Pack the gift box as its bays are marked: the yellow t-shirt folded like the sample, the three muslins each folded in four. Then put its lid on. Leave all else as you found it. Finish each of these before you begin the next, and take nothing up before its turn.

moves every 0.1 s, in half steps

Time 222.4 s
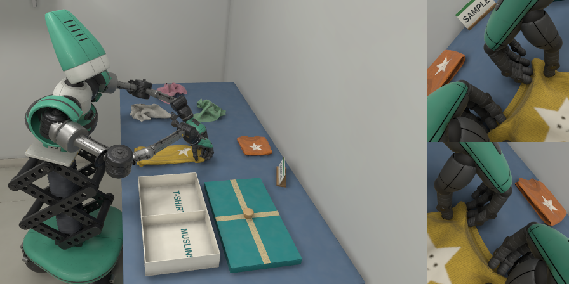C531 R495741615497600505572498570016t515527625i521560626m504557626r487561621l472563609e425696531 L491740638500600495405502531021t515473624i521437625m504436625r487439622l472434610e414706713

Rt500507500i500494500m500493499r500495500l500494500 L502508501t500496500i500505500m500505500r500506500l500506500
Rt500507500i500494500m500493499r500495500l500494500 L502510501t500494500i500505500m500505500r500506500l500506500
Rt500508499i500493499m500493499r500495500l500494500 Lt500494500i500505500m500505500r500506500l500506500
Rt500503499i500493499r500495500l500494500 Lt500493500i500505500m500505500r500506500l500506500
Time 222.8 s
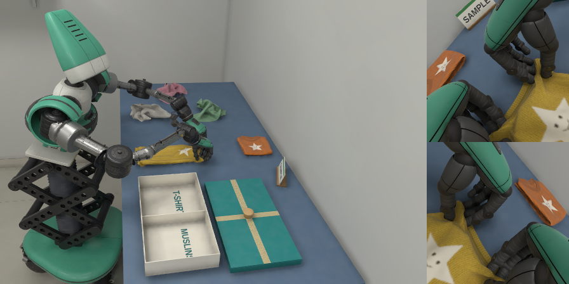C531 R495741615497600505572498570006t515532626i521554626m504551626r487555622l472556610e425696531 L491740638500600495405502531013t515470625i521442625m504441626r487446622l472441610e414706713

Rt500510497m500497498r500494500l500494500 Lt500498500i500505500m500506500r500506499l500506500
Rt502526491i499488495m501493496r500494500 L502510501t500499499i500506500m500506500l501506499
Rt505540481i498481490m501489493 Li500506499m500507499l501505499
Rt506544476i497477488m501487492 L502508501i500507498m500507499
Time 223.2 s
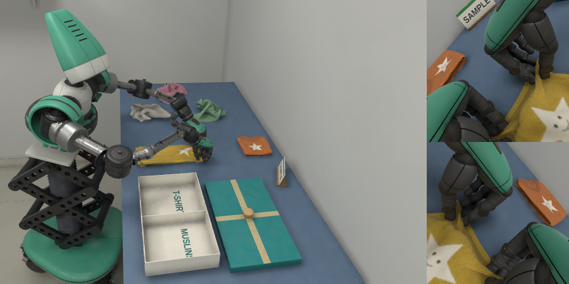C531 R495741615498600505572498570001t515535625i521552626m505550626r487547622l472549610e425696531 L491740638500600495405502531006t515469625i521448626m504447626r487452622l472450609e414706713

Lt500490498m500503498
Lt502474491i499511495m501506496
L501510503t505461482i498518491m501509494
Rm500485492 Lt505459478i497522489m501511494
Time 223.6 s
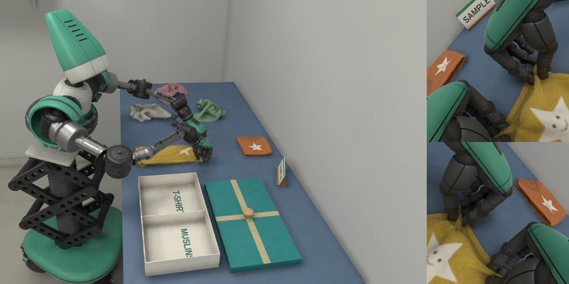C531 R495742615498600506572498570000t515536624i522552626m505551626r487547622l472549610e425696531 L491740638500600495405502531000t516464624i522450625m504449625r487453621l473451609e414706713

R501510498 L502508501
Lt505462479i497525488m502512494
R500512500 L503508499t505462479i497526487
L501510498t505461478m503512494
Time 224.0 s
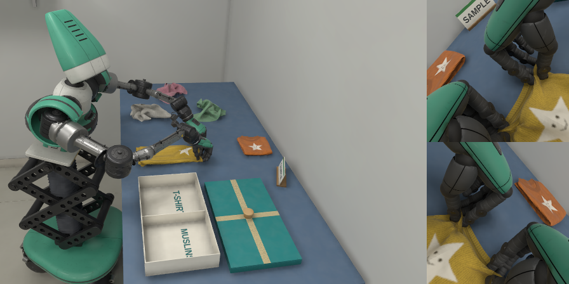C531 R496742615498600506572498570000t516536624i522552626m506551626r487547622l472549610e425696531 L491740638500600494405502531000t516462624i521448626m502451625r487453621l473451609e414706713

R499510502 Li496526487m503512494
hold
R501512503 Lm501513493
Lt504460478
